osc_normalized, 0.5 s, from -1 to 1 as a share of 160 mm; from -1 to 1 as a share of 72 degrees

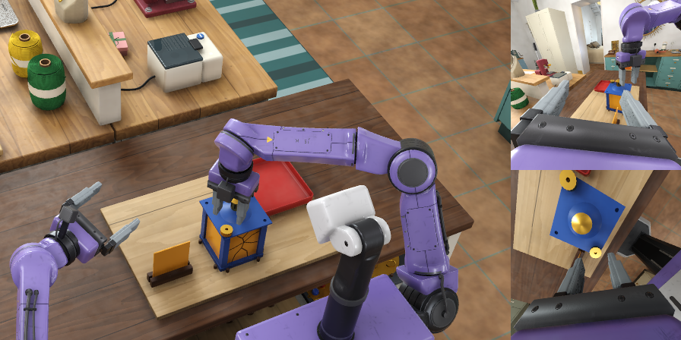R 432 17 211, 0 0 -100, -80 -60 0, 44. L 457 266 308, 43 -90 -7, -87 -40 -29, 94. Camera -581 657 1566, 58 -39 -71, -47 -88 10

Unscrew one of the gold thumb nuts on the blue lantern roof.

[0.004, 0.009, -0.185, 0.000, 0.000, 0.000, 0.14, 0.000, 0.000, 0.000, 0.000, 0.000, 0.000, -1.00]
